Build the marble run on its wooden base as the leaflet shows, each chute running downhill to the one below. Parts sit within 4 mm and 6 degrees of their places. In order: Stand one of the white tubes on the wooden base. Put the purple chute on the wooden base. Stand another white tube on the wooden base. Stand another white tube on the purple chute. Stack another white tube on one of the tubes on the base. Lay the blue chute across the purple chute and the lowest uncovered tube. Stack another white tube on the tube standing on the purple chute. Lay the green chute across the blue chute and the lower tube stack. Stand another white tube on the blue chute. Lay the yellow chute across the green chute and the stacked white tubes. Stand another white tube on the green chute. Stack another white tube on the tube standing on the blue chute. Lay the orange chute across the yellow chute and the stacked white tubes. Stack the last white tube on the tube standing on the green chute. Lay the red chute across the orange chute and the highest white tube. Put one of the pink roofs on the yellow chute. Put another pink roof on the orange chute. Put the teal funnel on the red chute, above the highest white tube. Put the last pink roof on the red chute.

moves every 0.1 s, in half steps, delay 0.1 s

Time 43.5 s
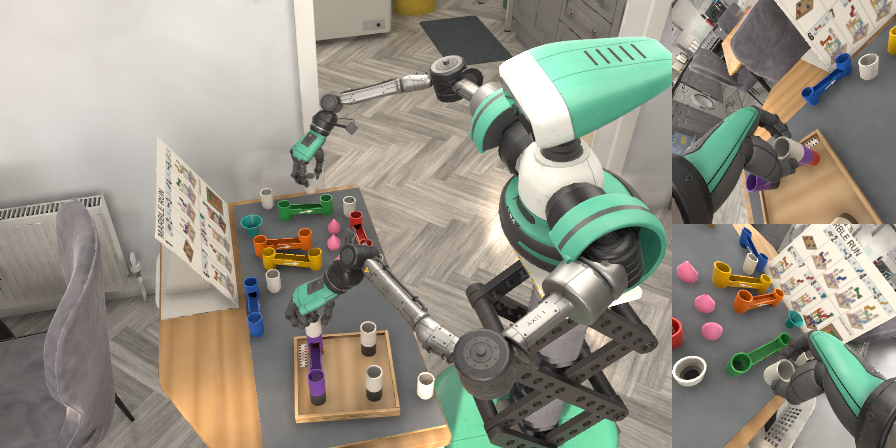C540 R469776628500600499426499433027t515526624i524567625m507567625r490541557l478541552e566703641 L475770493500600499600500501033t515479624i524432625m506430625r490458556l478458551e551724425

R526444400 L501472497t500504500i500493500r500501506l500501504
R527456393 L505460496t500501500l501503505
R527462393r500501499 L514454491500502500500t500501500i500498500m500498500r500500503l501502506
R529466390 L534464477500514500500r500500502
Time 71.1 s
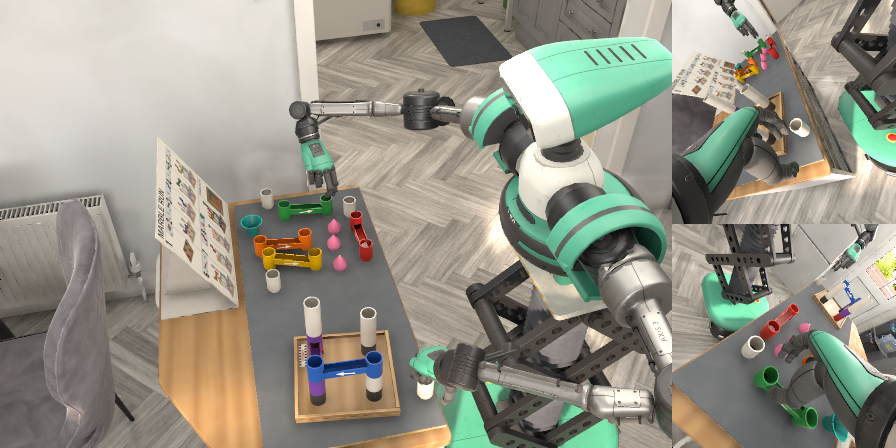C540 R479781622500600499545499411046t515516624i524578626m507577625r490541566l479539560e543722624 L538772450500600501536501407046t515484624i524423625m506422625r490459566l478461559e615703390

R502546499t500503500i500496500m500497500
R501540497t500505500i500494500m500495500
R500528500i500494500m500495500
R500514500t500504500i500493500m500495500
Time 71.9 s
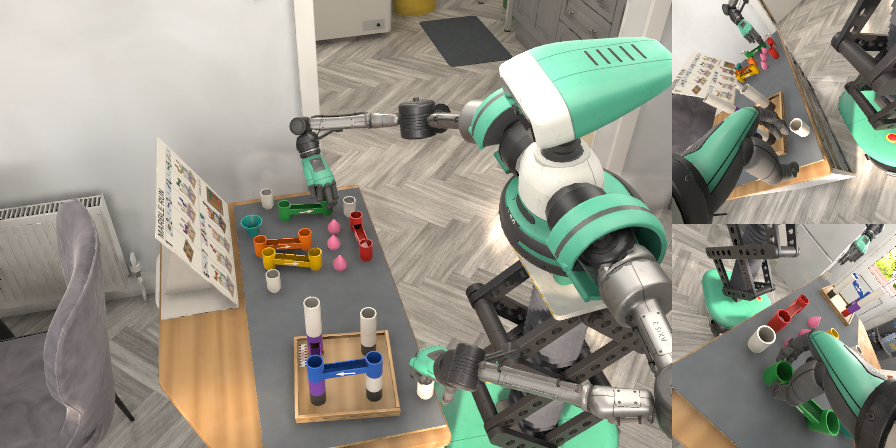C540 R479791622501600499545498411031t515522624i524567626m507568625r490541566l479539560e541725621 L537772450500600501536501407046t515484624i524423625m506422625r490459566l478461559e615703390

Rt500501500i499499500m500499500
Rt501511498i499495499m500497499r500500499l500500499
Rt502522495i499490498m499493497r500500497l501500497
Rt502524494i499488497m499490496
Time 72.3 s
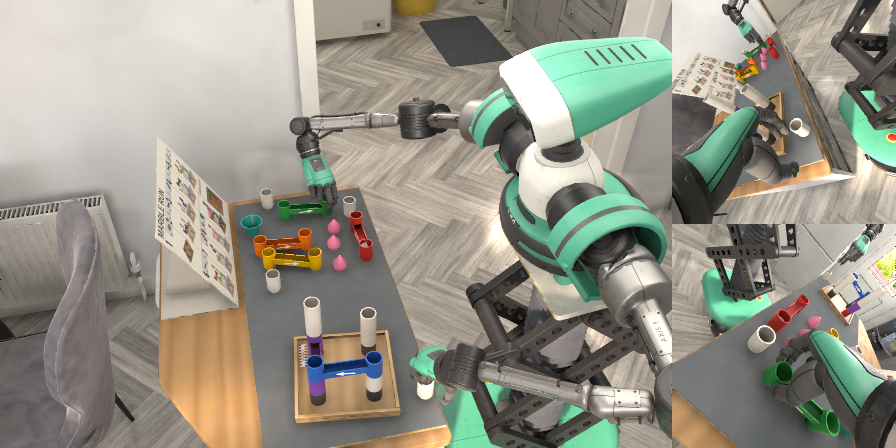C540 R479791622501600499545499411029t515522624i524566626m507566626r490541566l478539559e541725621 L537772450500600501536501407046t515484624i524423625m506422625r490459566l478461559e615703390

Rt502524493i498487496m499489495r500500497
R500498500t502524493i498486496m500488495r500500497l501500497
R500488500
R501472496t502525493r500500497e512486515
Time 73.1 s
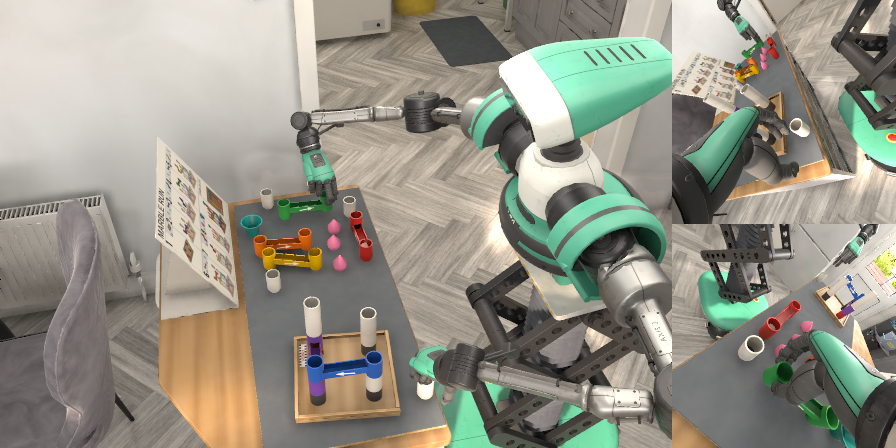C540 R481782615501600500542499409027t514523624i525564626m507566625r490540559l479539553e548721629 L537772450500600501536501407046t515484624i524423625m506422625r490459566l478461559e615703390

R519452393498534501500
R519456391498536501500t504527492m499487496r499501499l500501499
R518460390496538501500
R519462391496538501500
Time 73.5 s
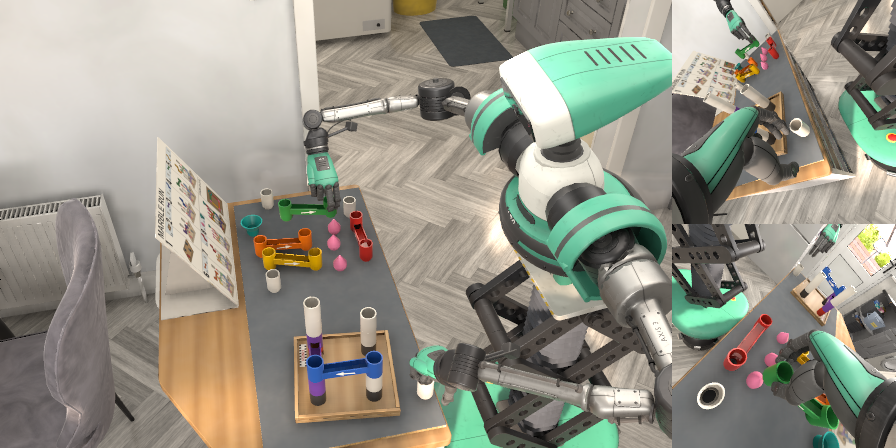C540 R484773594500600501520501402027t514523624i525564626m507566626r490541557l479540552e557716636 L537772450500600501536501407046t515484624i524423625m506422625r490459566l478461559e615703390

R518462390496538501500m499487494r500501499l500501499
R518464390499538503500e510476509
R519468387499538503500
R517466388499538503500
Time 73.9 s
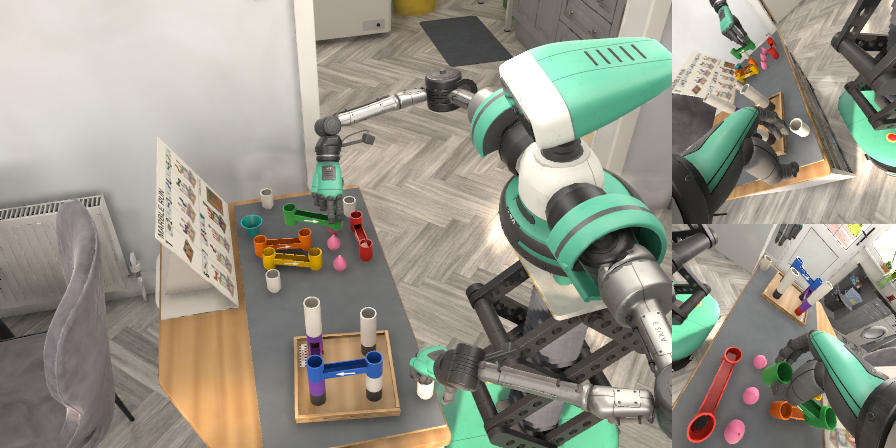C540 R489766572500600501494501400027t515523624i525564626m506566625r490542556l478541551e559712637 L537772450500600501536501407046t515484624i524423625m506422625r490459566l478461559e615703390

R517468388496538501500
R517468388496538501500
R519470387499536503500
R519470387501536502500
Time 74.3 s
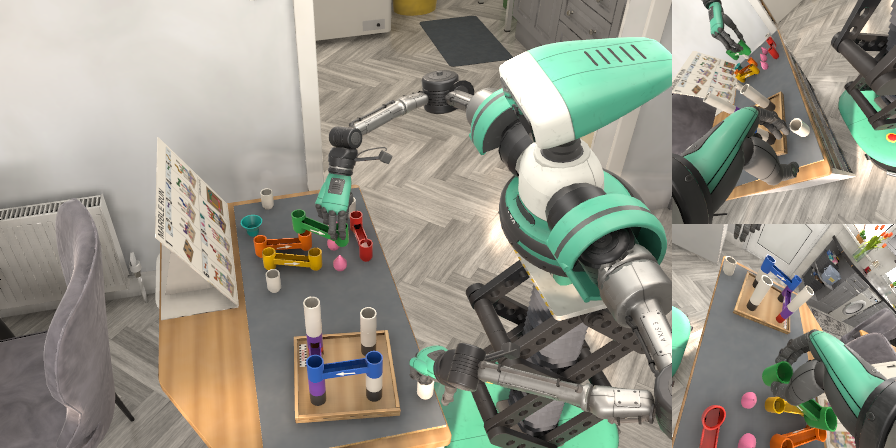C540 R493760550499600501468500405027t515523625i525564626m506565625r490542556l478541551e554717634 L537772450500600501536501407046t515484624i524423625m506422625r490459566l478461559e615703390

R519472387501538502500
R519472387498538501500
R520472389498538501500
R520474389500536500500e423534404
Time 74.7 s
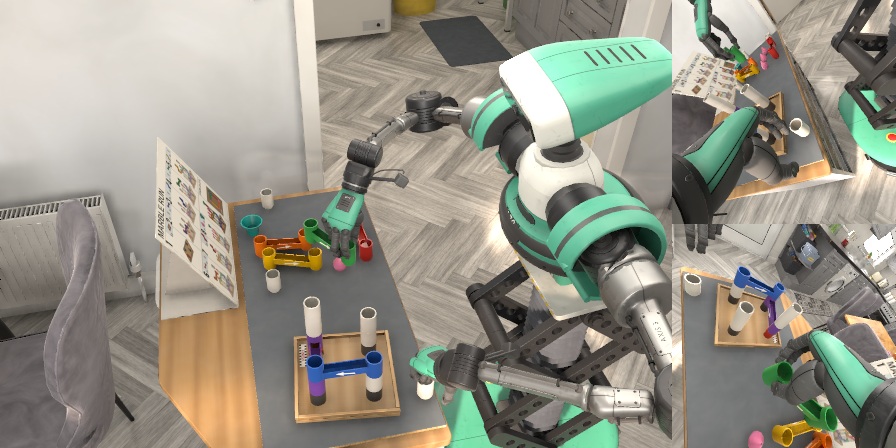C540 R497754527499600501444500417027t515523625i525564626m506565625r490542556l478541551e541726620 L537772450500600501536501407046t515484624i524423625m506422625r490459566l478461559e615703390

R519474387501536502500e424526389
R519476387501536502500e430518376
R521476386501538502500e438510367
R521478386503538501500
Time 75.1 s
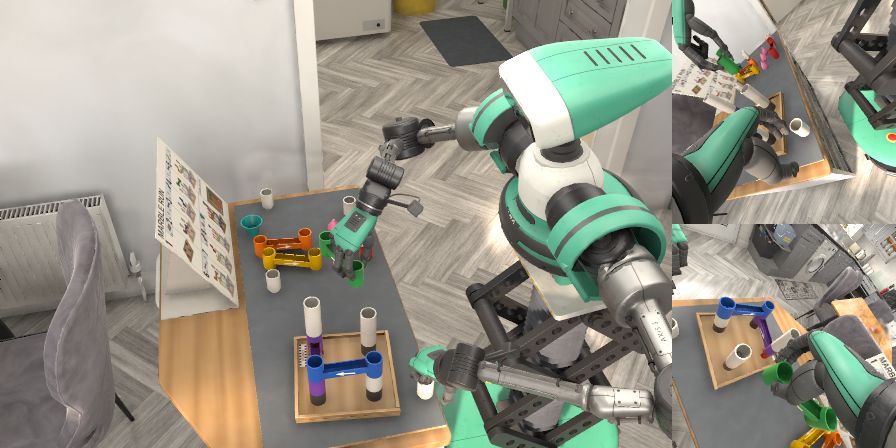C540 R501749504499600502425501434027t515523625i525564626m506565625r490542556l478541551e527730596 L537772450500600501536501407046t515484624i524423625m506422625r490459566l478461559e615703390

R519478387503536501500
R519480387500536500500e473480359
R520484389500534500500e478454372
R520486395500530500500e481430388
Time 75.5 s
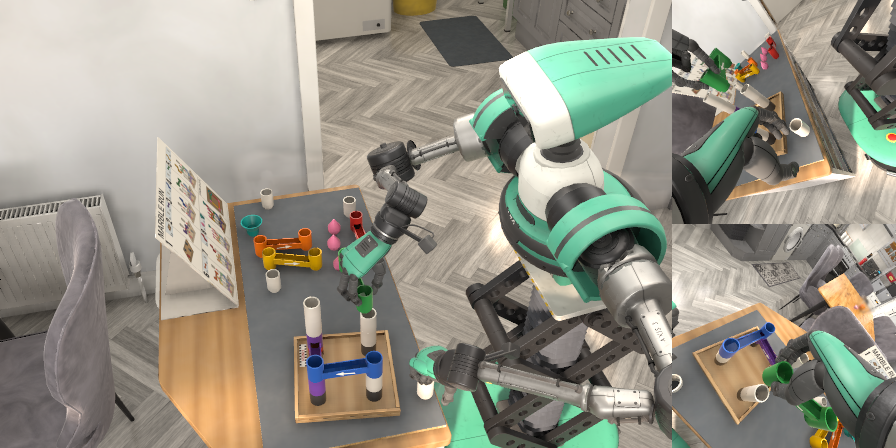C540 R505745481500600503410502456027t515523625i525564626m506565625r490542556l478541551e520726568 L537772450500600501536501407046t515484624i524423625m506422625r490459566l478461559e615703390

R516498414501520502500e489430415
R511510435498510501500e498456441
R505520466498504501500e503486471
R502522489
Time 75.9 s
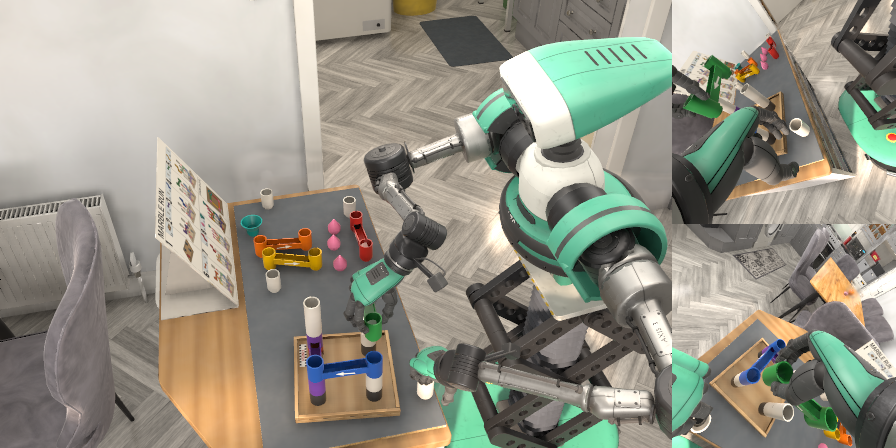C540 R508745465500600504405502467027t515523625i525564626m506565625r490542556l478541551e519717554 L538772450500600501536501407046t515484624i524423625m506422625r490459566l478461559e615703390

R500514500
hold
hold
hold
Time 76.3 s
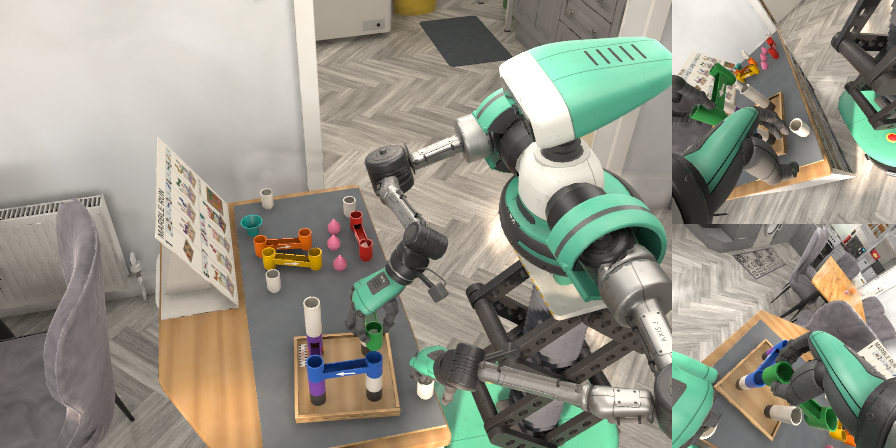C540 R508748464500600504405501468027t515523625i525564626m506565625r490542556l478541551e519717554 L537772450500600501536501407046t515484624i524423625m506422625r490459566l478461559e615703390

R500508500
R500516500500504500500
R499522498501506502500
R501522497
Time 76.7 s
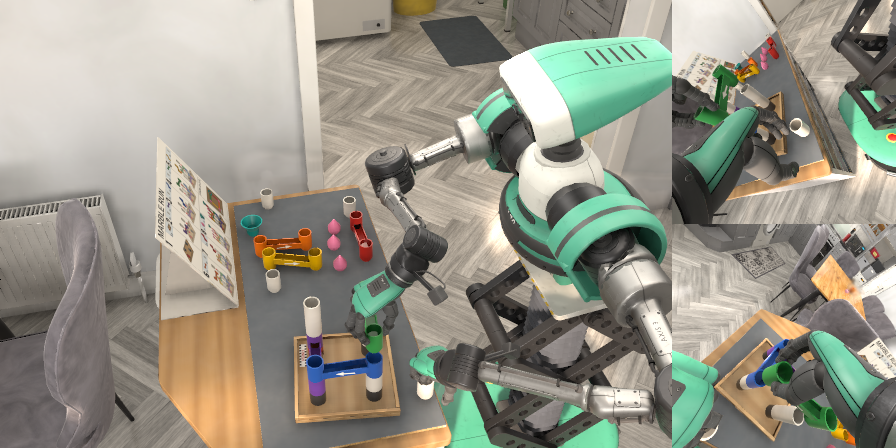C540 R508751464500600504405501470027t515523625i525564626m506565625r490542556l478541551e520719554 L537772450500600501536501407046t515484624i524423625m506422625r490459566l478461559e615703390

R501522497501504502500
R500522500
R500520500
R500520500i497486495m500488495r500501500l500501500
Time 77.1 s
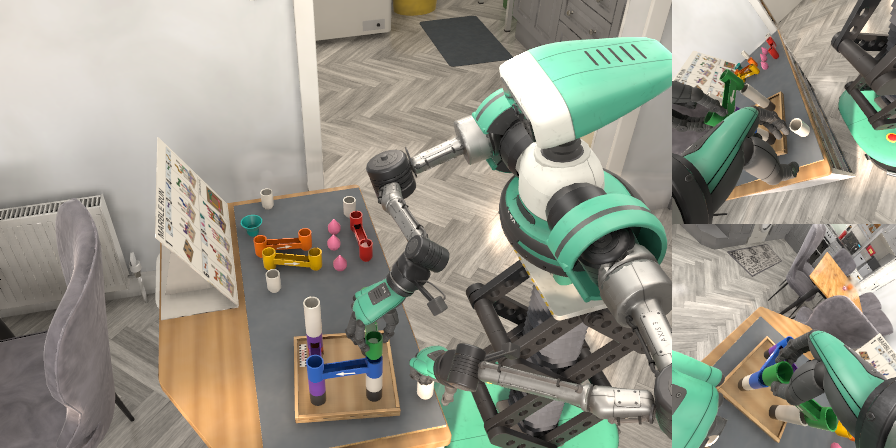C540 R508755464499600504404500471027t515523625i525564626m506565625r490542556l478541551e520721554 L537772450500600501536501407046t515484624i524423625m506422625r490459566l478461559e615703390

R500516500
R501512502
R501510502
R500508500
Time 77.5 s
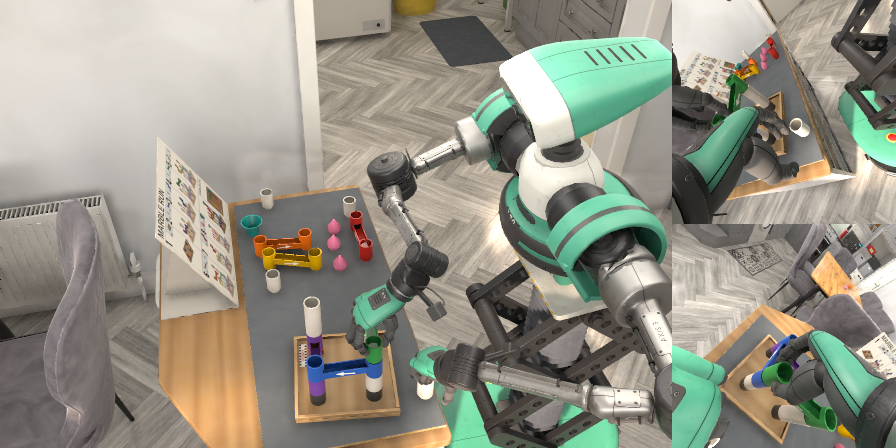C540 R508758464499600504404500471027t515523625i524564625m507565625r490543556l478542551e521722554 L537772450500600501536501407046t515484624i524423625m506422625r490459566l478461559e615703390

R500506500
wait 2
R500502500t502514497i499493498m499494498
Rt501500500i500499500m500499500
Rt500499500i500501500m500501500
R502500499t500499500i500502500m500502500
Rt500499500i500502500m500502500
R500496500t500498500i500503500m500503500
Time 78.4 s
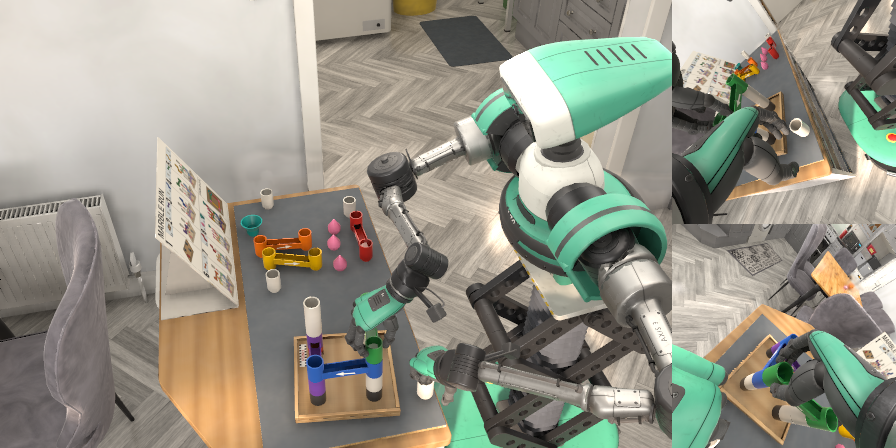C540 R508759464499600504404500471032t515520625i524567626m506568626r490543556l478542551e521722554 L537772450500600501536501407046t515484624i524423625m506422625r490459566l478461559e615703390

R500486500t500493500i500510500m500509500r500498503l500499503
R499472503t500495500r500497504
R496456508t500498500r500498507l501498506
R487446517t500502500i500501500m500501500l501499503e488472513 L501500502
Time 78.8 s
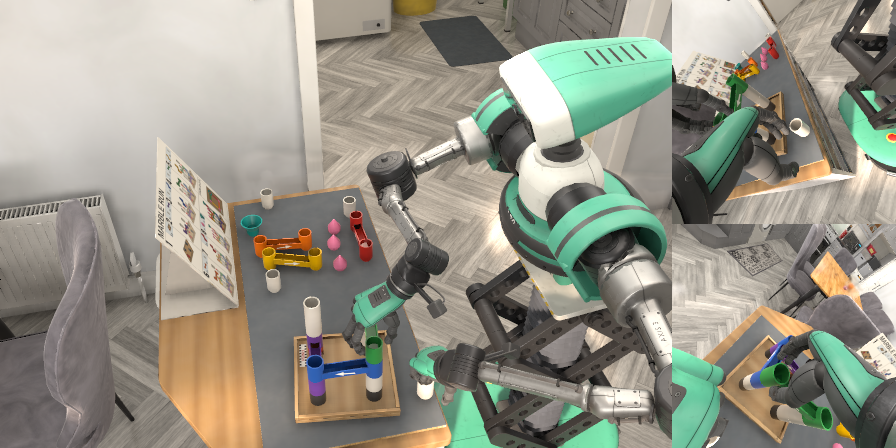C540 R508754464499600504404500471046t515515625i524576626m507576626r490540560l478541554e520721554 L537772450500600501536501407046t515484624i524423625m506422625r490459566l478461559e615703390

R469452543t500501500i500501500m500501500r500500504e484476540 L498500511
R452468568499498498500r500500502l500500502e486486569 L494502525
R439484585r500500502e489498589 L490506550
R435494591497498499500r500500502e496502595 L489512570
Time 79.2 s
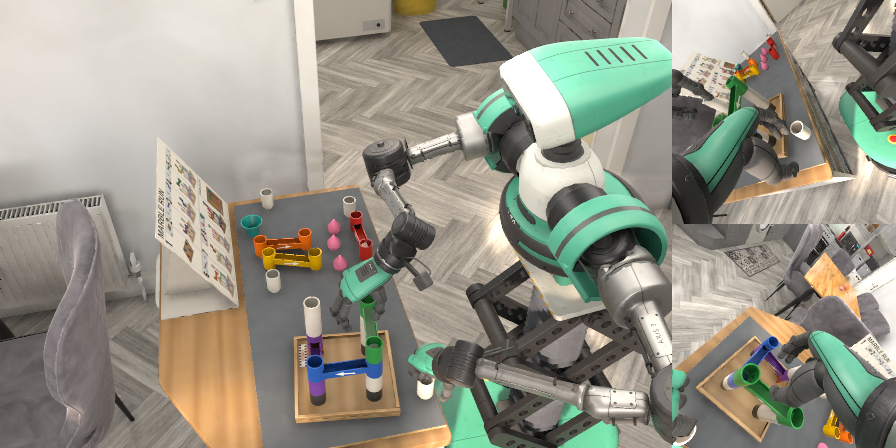C540 R499746476499600503405500470045t515517625i524577626m507577626r490540564l478540557e517717566 L536773455500600501536501407046t515484624i524423625m506422625r490459566l478461559e612705390

R436504593l500500501e503506597 L488518572
R436506593500496500500e510502594 L489518559
R436512593500496500500e515504590 L494520536
R436516593l501499501e520504586 L499520515
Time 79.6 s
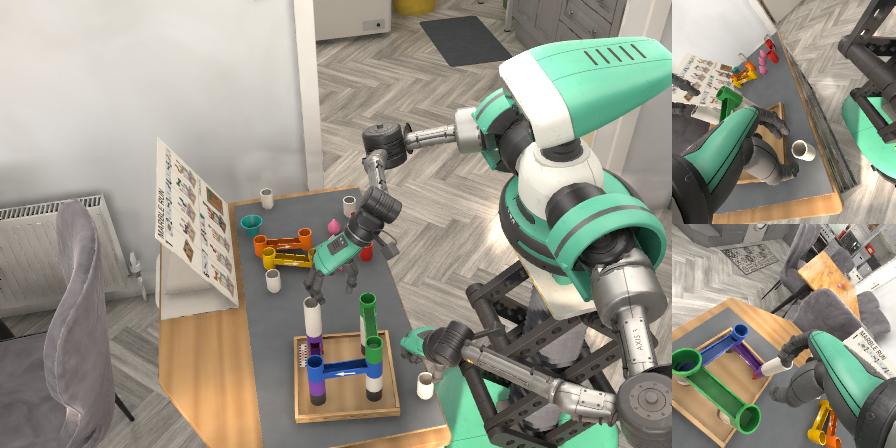C540 R485748495499600502405500468046t515517625i524577626m507577626r490540566l478540558e519718585 L534777467500600500535500406046t515484624i524423625m506422625r490459566l478461559e603711390

R437518592497498499500e524504580
R437520591e527500575 L500504500
R435524591500498500500
R437528591500498500500
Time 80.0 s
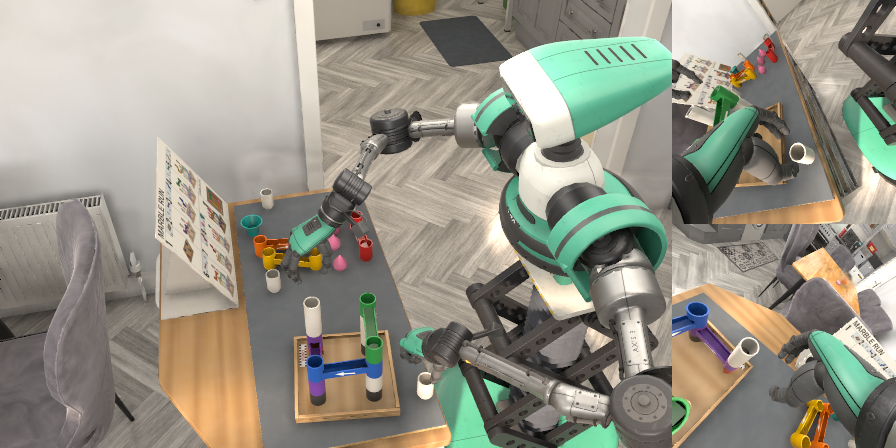C540 R472752513500600501406501467046t515517625i524577626m507577626r490540566l479539559e524718601 L534778467500600501536501407046t515484624i524423625m506422625r490459566l478461559e603711391

R437532591498496501500
R439536590
R440540587498498501500
R441548585
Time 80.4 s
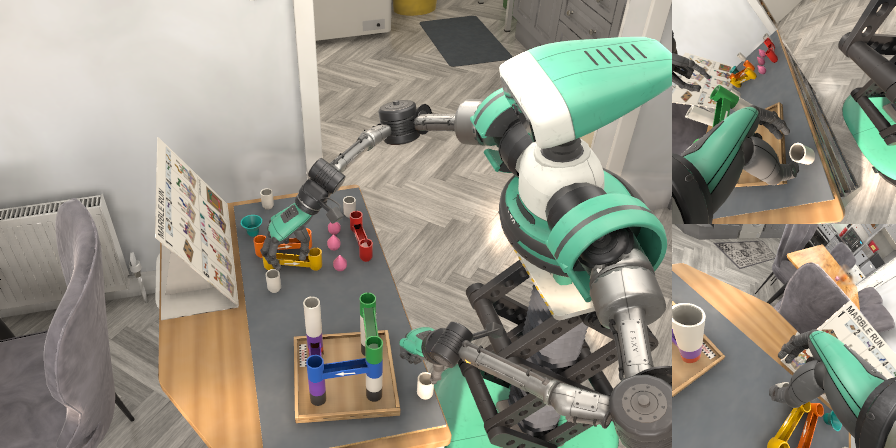C540 R459760531500600500406500465046t515517625i524577626m507577626r490540566l479539559e530720611 L534778467500600501535501407046t515484624i524423625m506422625r490459566l478461559e603711391

R445556579500498500500
R451562571498498501500
R465564551e509508507
R478560533
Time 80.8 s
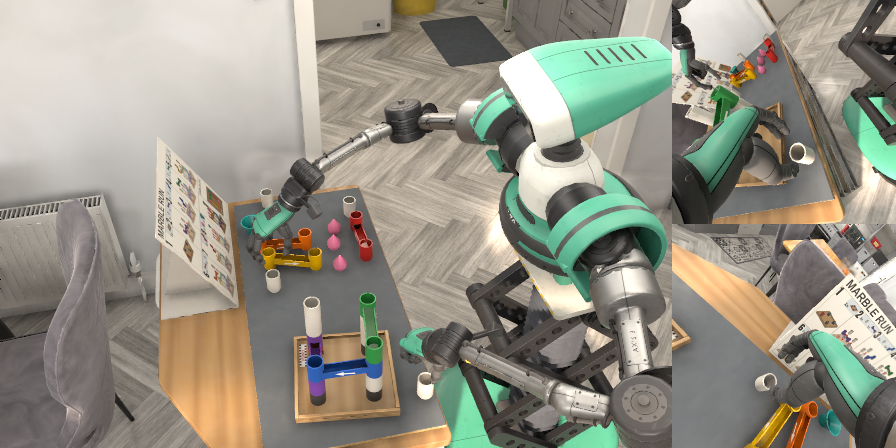C540 R449772545501600499407501464046t515517625i524577626m507577626r490540566l479539559e533722614 L534778467500600501535501407046t515484624i524423625m506422625r490459566l478461559e603711391

R488544515
R496532506
R500514500
hold
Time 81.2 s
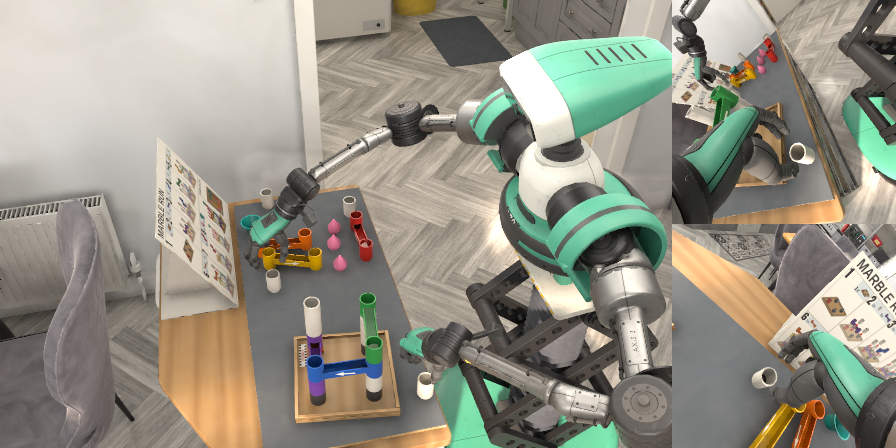C540 R447779547501600499407500464046t515517625i524577626m507577626r490540566l479539559e533723613 L534778467500600501535501407046t515484624i524423625m506422625r490459566l478461559e603711391

hold
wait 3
R499516498
R501532496502498499500
R501548496
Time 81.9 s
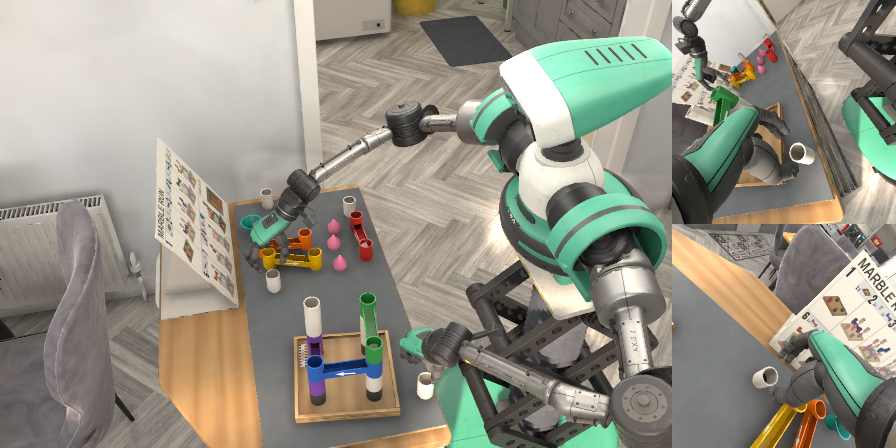C540 R447781547500600499407500464046t515517625i524577626m507577626r490540566l479539559e533725612 L534778467500600501535501407046t515484624i524423625m506422625r490459566l478461559e603711391

R500550500500500500500t500504500i500497500m500496500
R502544499t500506500i500494500m500494500
R500530500
R500514500t500506500i500494500m500494500
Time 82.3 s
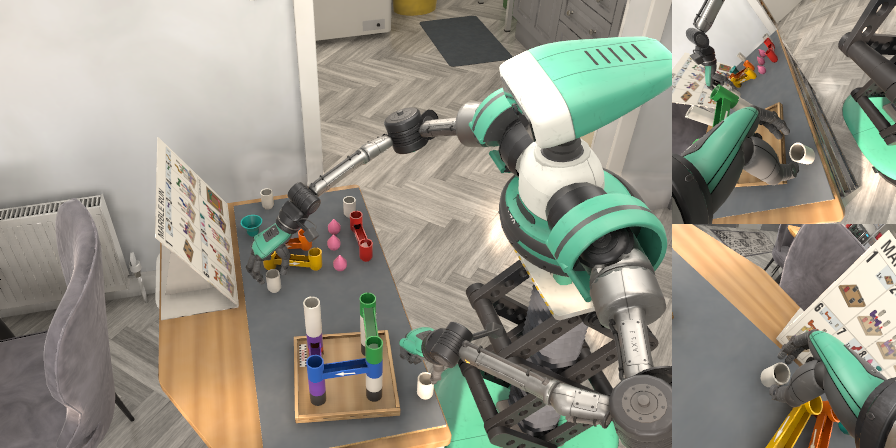C540 R448790546501600499407501463038t515520625i524573626m507573626r490540566l479539559e533728611 L534778467500600501535501406046t515484624i524423625m506422625r490459566l478461559e603711391

Rt500505500i500494500m500494500
R500500500t500505500i500494500m500494500
Rt500500499i500494500m500499500
Rt501507498i499497499m500496498
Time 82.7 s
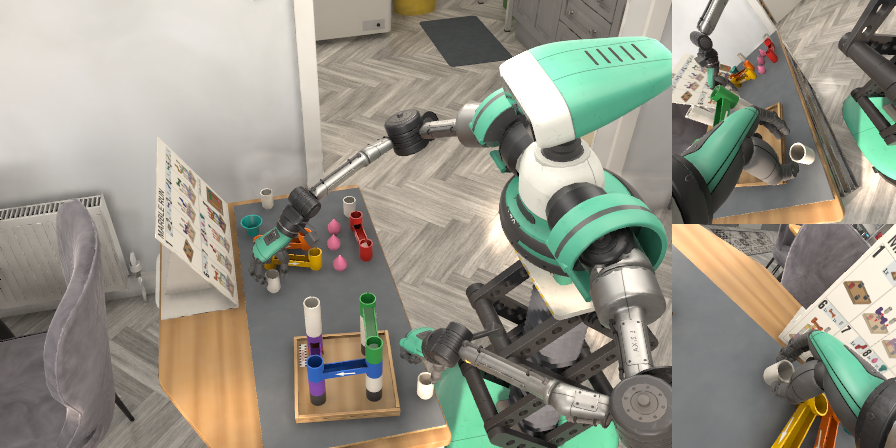C540 R447792546501600499407500463030t515523625i524567626m507568626r490540566l479539559e533728610 L534778467500600501535501407046t515484624i524423625m506422625r490459566l478461559e603711391

Rt501517496i499494498m499492497r500500498l500500498
Rt502526493i498491497m499488496r500500497
Rt502521495i499492498m500491497l501500497
Ri498491498r500500497
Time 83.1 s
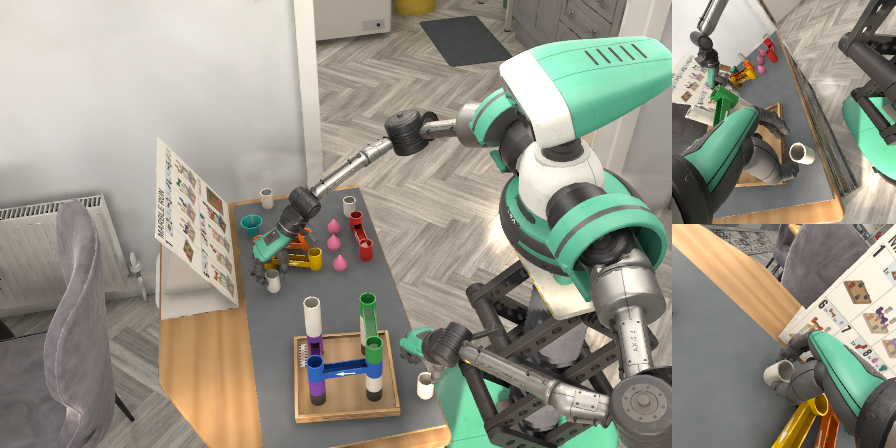C540 R447792546501600499407500463027t515525624i524566625m506567626r490540564l479539558e533728610 L534778467500600501535501407046t515484624i524423625m506422625r490459566l478461559e603711391

Rr500500497l501501497
R500498500
R500488500i499491497r500500497l500500498
R499474496r500500497l500500498
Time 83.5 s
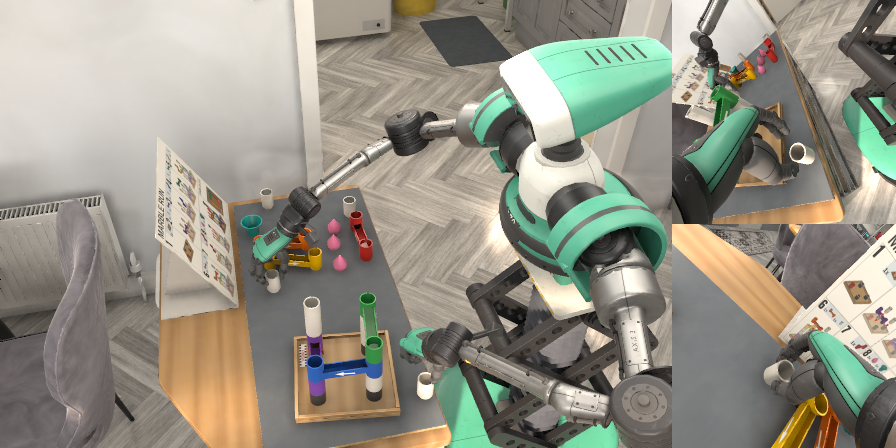C540 R447791546501600500407501463027t515525625i524566626m507568626r490540561l479540554e533728611 L534778467500600501535501407046t515484624i524423625m506422625r490459566l478461559e603711391

R495458474
R490448448
R490442423t501521494m499490496r499501498l500501499
R491440410l500501499e462484448
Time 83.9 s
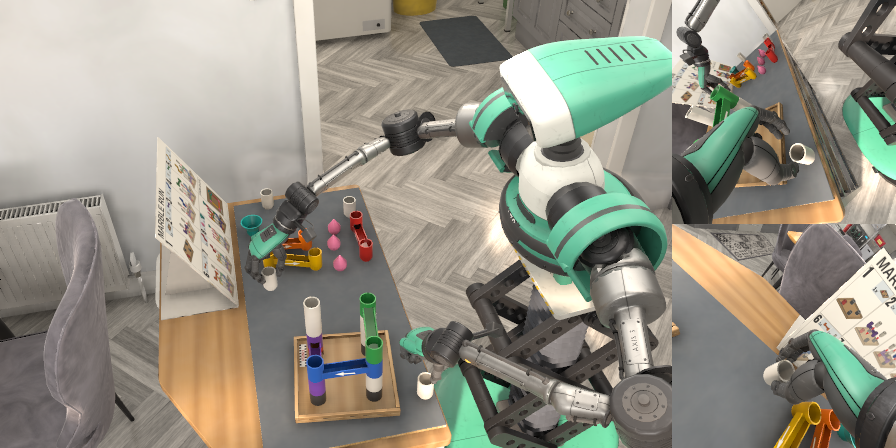C540 R446781537501600499407500463027t515525625i524566625m507567626r490540558l479540553e530726606 L534778467500600501535501407046t515484624i524423625m506422625r490459566l478461559e603711391

R497442403e462482441
R504444403r500501499l500501499e466484440
R511446400e470486439
R518446400
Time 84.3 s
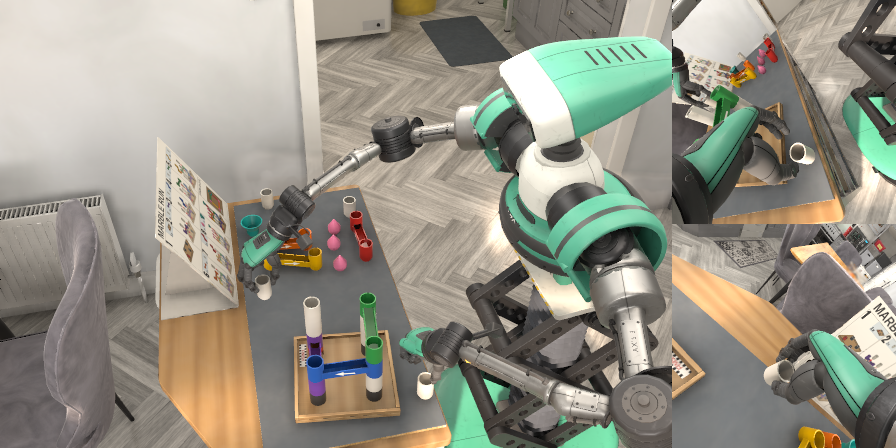C540 R447770517501600500407501463027t514525624i524566625m506567625r490541557l478541551e523723594 L534778467500600501535501406046t515484624i524423625m506422625r490459566l478461559e603712391

R522448401t502520494r500502499
R529450403
R536452404
R540452405
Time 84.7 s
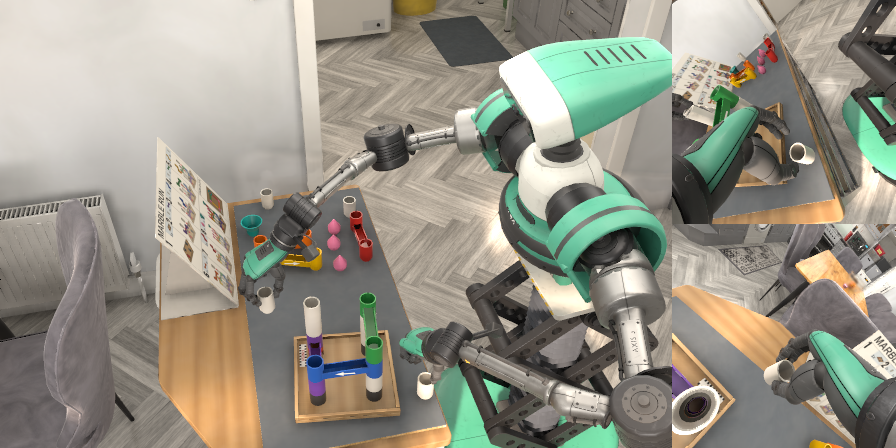C540 R452760498501600500407501463027t515525624i524566625m506568625r490543556l478542551e518720581 L534778467500600501535501406046t515484624i524423625m506422625r490459566l478461559e603712391

R545454407e488478436
R552456407e492476437
R558460411e497480437
R563462414t502521494i498490497m500489496e501482436
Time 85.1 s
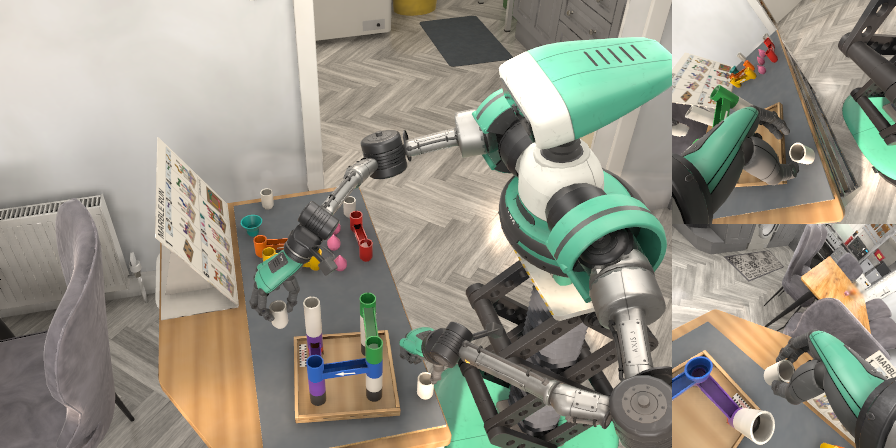C540 R463751479501600500407500463027t515525624i524566625m506568625r490543556l478542551e517716567 L534778467500600501535501407046t515484624i524423625m506422625r490459566l478461559e603711391

R565468420e503486442
R565474426t502523493i498489497e505488443
R554494444t502525492i498488496m500488495e507496459
R540508462
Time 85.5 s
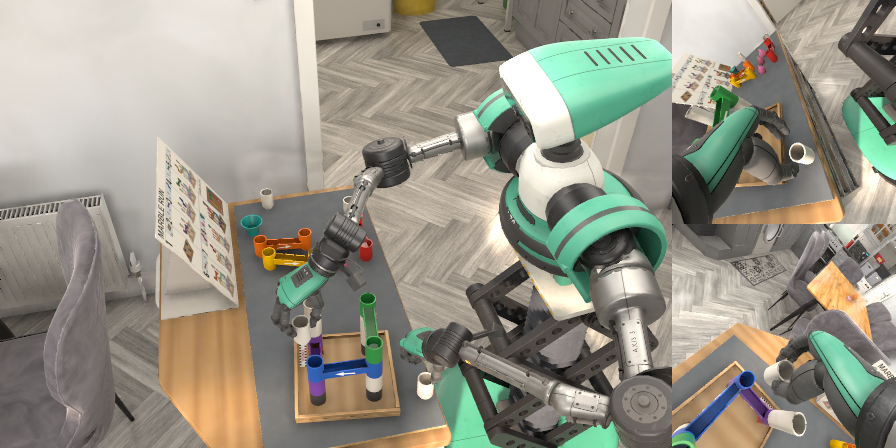C540 R476746464500600500407500463027t514526624i524566625m506568625r490543556l478542551e518714556 L534778467500600501535501407046t515484624i524423625m506422625r490459566l478461559e603711391

R522518484t503526491i498487496m500487495
R509520495
hold
R500506500
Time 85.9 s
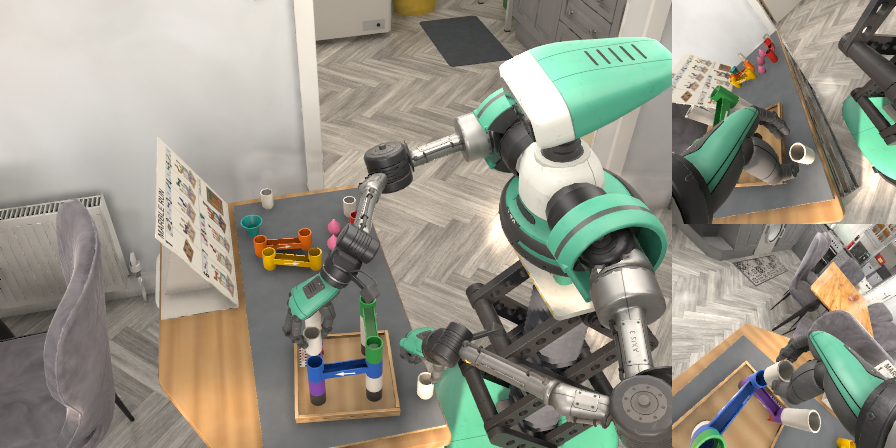C540 R478750462501600500407501463026t515526624i524566625m506567625r490543556l478542551e519715555 L534778467500600501535501407046t515484624i524423625m506422625r490459566l478461559e603711391

hold
hold
R502512499501500502500
R501526497
R501530497499500503500
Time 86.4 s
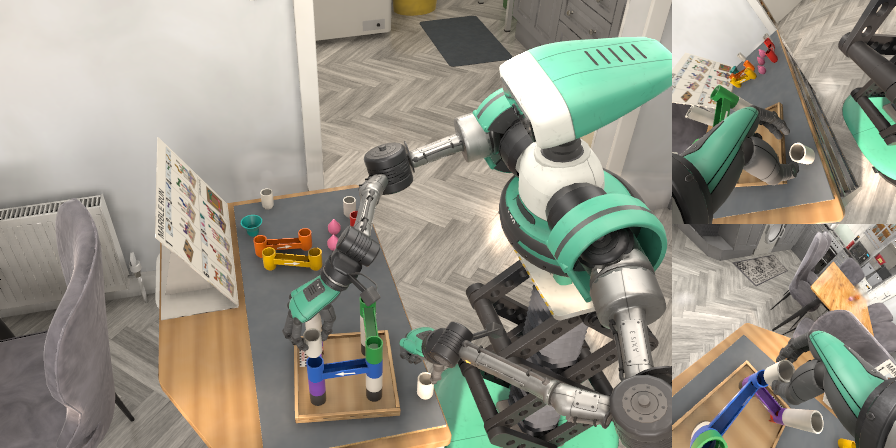C540 R479753462500600500407500463026t515526624i524566625m506567625r490543556l478542551e519717555 L534778467500600501535501407046t515484624i524423625m506422625r490459566l478461559e603711391

R501524497
R500520500
R500518500
R501516502
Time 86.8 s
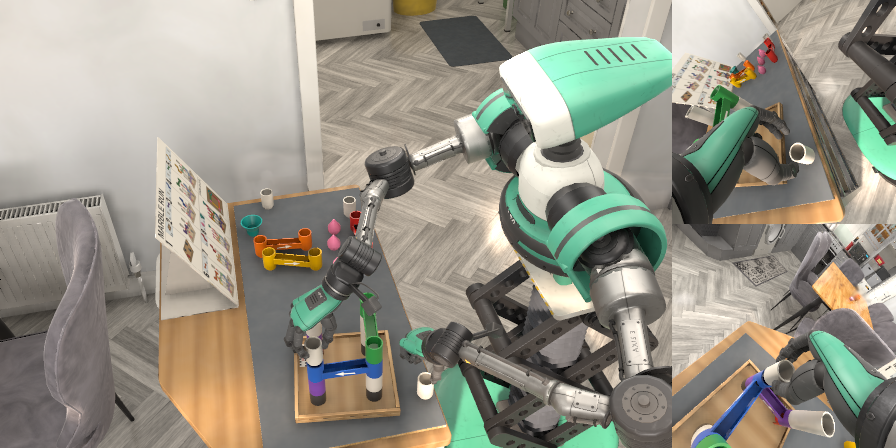C540 R478757462499600499407499463026t515526624i524566625m506567625r490543556l478542551e519719555 L534778467500600501535501407046t515484624i524423625m506422625r490459566l478461559e603711391

R500514500
R500512500
R502510499
hold
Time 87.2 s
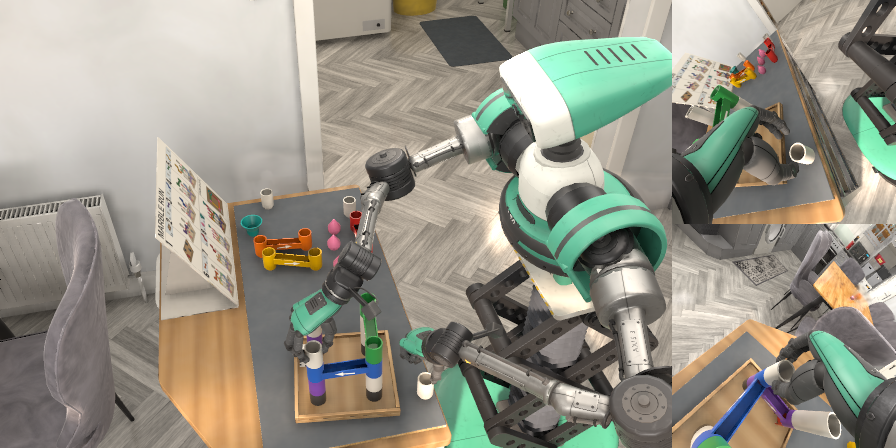C540 R478759462499600499407499464026t515526624i524566625m506567625r490543556l478542551e520720555 L534778467500600501535501407046t515484624i524423625m506422625r490459566l478461559e603711391

hold
R500504500
hold
Rt502520495i498490498m500490497
Rt500507499i499497499m500497499
R500502500t500499500i500501500m500501500
Rt500499500i500501500m500501500
R501500502t500499500i500502500m500502500
Rt500498500i500502500m500502500
R500496500t500495500i500506500m500506500r500499501l500499501
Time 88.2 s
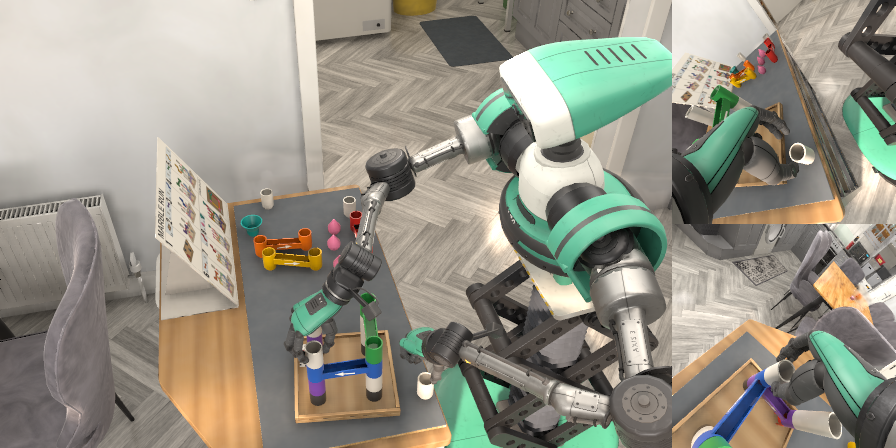C540 R479760462499600499407499463031t514523624i524568625m506570626r490543556l478542551e520720555 L534778467500600501535501406046t515484624i524423625m506422625r490459566l478461559e603711391

R500486500t501493500i500508500m500507500r500499502l501498503
R500470500t501495500i500506500m500505500r500498506l501498505
R500450506r500499504
R497436516500498500500r500497504e490468512
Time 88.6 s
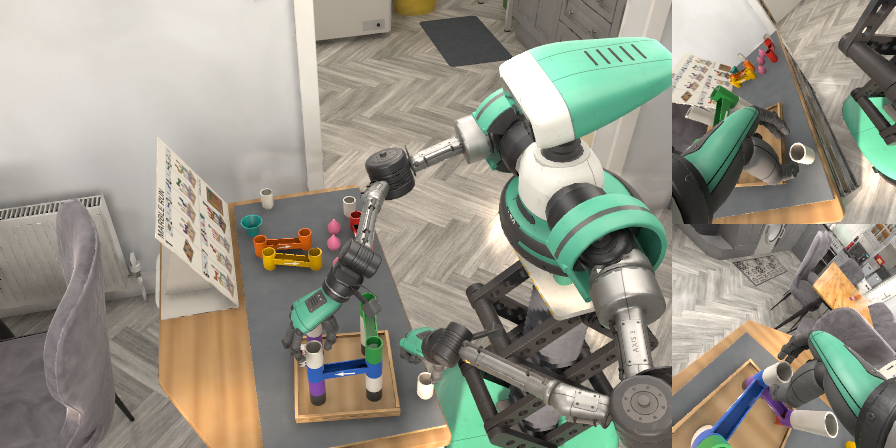C540 R478756462499600499407499463044t515517624i524576625m506576626r490541560l479539555e519718555 L534778467500600501535501406046t515484624i524423625m506422625r490459566l478461559e603711391

R491440546500492500500r500498503l500500502
R486458575502482499500t500503500i500497500m500497500r500499505l500500504
R482482600502472499500t500507499i499497500m500497499r500501503l500500503
R480498611499466498500t500502500i500498500m500497500r500501502
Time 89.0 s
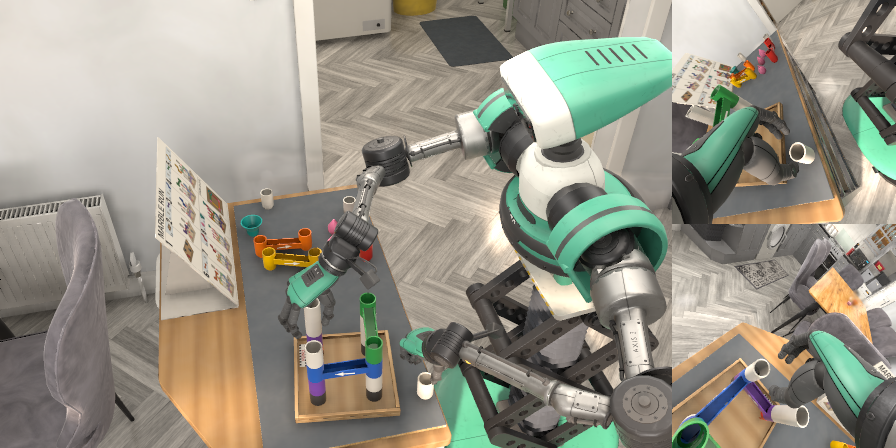C540 R477745472499600500410499456042t515518624i524575625m506575626r490539565l479539558e517716569 L534778467500600501535501407046t515484624i524423625m506422625r490459566l478461559e603711391

R480510616499464498500t500506499i500497499m500497499
R480518616499462498500t500499500i501500500m500500501e523510617
R481524613501462497500i500501500m500501500e528506609
R478528612499464498500i500501501e535506598
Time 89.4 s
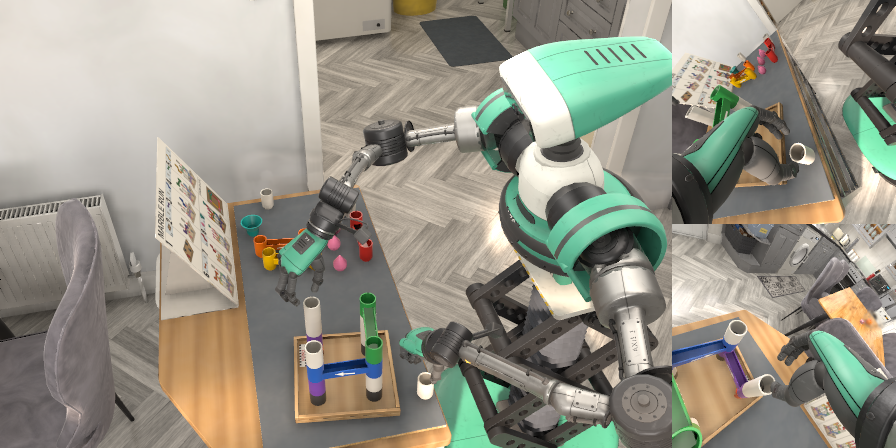C540 R472748495499600499425499434036t515522624i524572625m506573625r490540566l479539559e521718593 L534778467500600501535501407046t515484624i524423625m506422625r490459566l478461559e603711391

R480534611499464498500
R478532612500464500500
R480536609502462499500
R480538609502462499500
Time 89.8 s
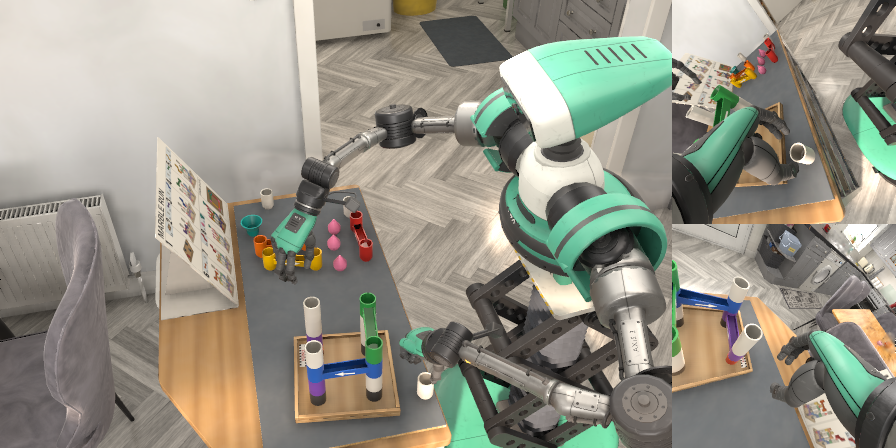C540 R468754518500600499444499417038t515521624i524573626m506574625r490540566l479539559e529720609 L534778467500600501535501407046t515484624i524423625m506422625r490459566l478461559e603711391

R481540607501462497500
R481542607500464500500
R481542607500464500500
R483546606502462499500
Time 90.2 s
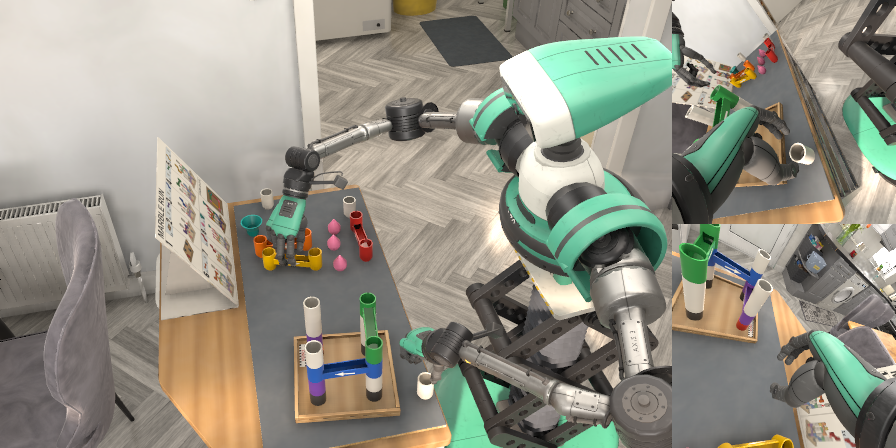C540 R464763539500600499467499405038t515521624i524573626m506574625r490540566l479539559e535721616 L534778467500600501535501407046t515484624i524423625m506422625r490459566l478461559e603711391

R483548602502462499500
R483550595502464499500
R485548582502474499500e495502493
R489542563500482500500
